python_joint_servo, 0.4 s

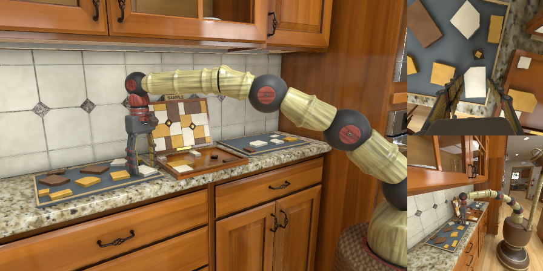R joints -22 48 6 37 0 88 26, 768 296 35, 0 0 -100, -7 -100 0, 64. Torso joints 28. Base. Camera 39 847 351, 62 -75 -23, -77 -63 -2
arm.servo_j([-0.380, 0.838, 0.111, 0.653, 0.001, 1.530, 0.452])
arm.gripper.move(0.064)
torso.move(0.028)
base.move(0.000, 0.000, 0.000)

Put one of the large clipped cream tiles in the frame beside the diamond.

arm.servo_j([-0.380, 0.828, 0.118, 0.662, 0.001, 1.517, 0.451])
arm.gripper.move(0.051)
